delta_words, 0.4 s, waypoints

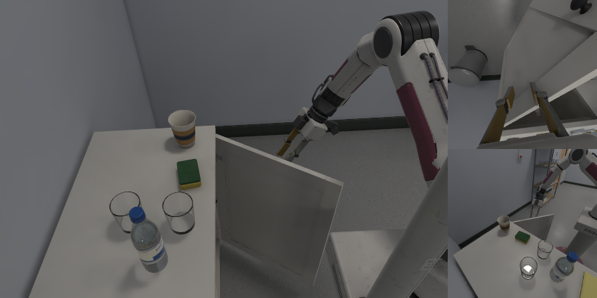R 163 839 820, -51 85 -11, 22 1 -97, 41. Camera 1611, -4 69 72, 100 6 0

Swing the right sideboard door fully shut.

R left 65 down 1 near 85 tipnear 2 ccw 2 tipleft 5 open 1
